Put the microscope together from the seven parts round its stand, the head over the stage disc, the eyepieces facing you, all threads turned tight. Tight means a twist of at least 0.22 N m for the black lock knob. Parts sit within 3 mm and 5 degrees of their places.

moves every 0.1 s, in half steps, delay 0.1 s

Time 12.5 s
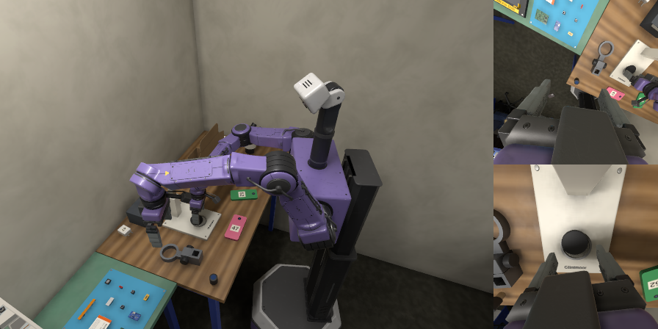C539 R445758470493600501513500599076e493692540 L435683391500600500505500600094e518617387

R496534501
R497524499
R500516500
R500508500
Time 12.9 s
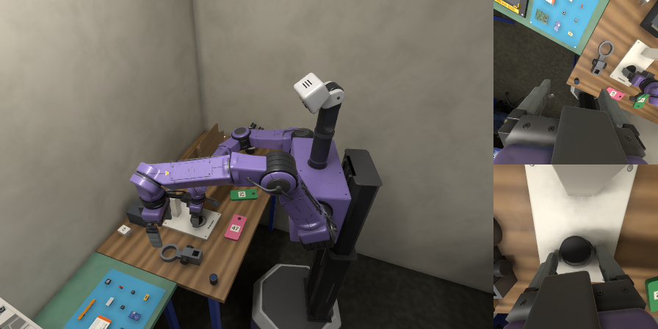C539 R444763470493600501512500599076e494696539 L435683391500600500505500600094e518618387

hold
hold
R500500500500500500470
hold
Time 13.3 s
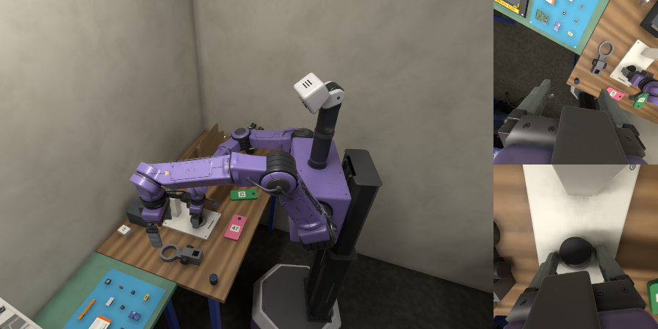C539 R444764470493600501512500599075e494696539 L435683391500600500505500600094e518618387

hold
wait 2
R500496500
R503494501499500498500
R507490500500500493500
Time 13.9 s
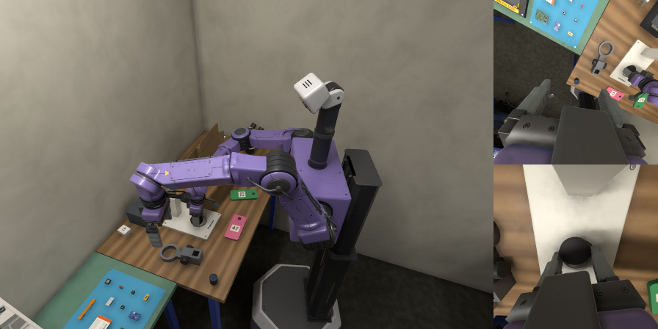C539 R444764470493600501512500599056e494696539 L435683391500600500505500600094e518618387

R513490498498500487500
R516492499499500484500
R513496498500500486500
R510498501
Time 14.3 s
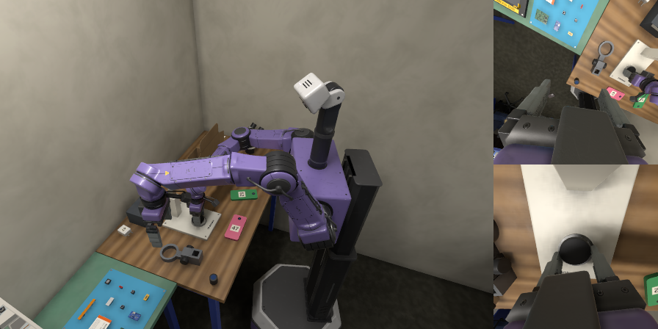C539 R446762470501600500512500599056e493695538 L435683391500600500505500600094e518618387

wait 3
R500500500
hold
R500502500
R500504500
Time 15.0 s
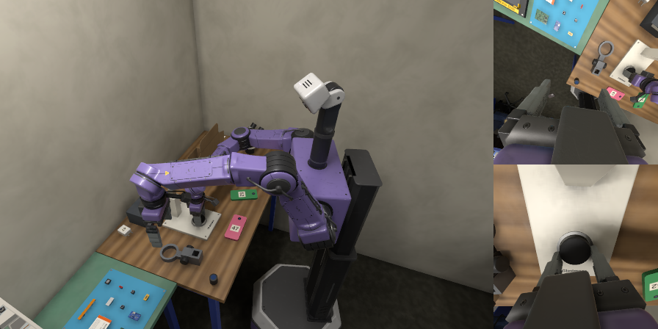C539 R447762470503600501512499599056e493694538 L435683391500600500505500600094e518618387

R500508500
R500510500
R500510500
R500508500
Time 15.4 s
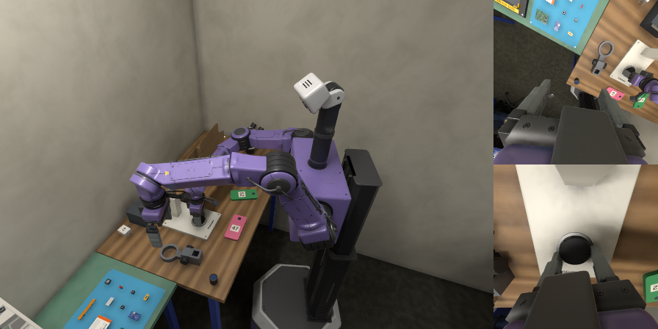C539 R447764470503600501512499599056e493695538 L435683391500600500505500600094e518618387

R503506501
hold
hold
R500502500
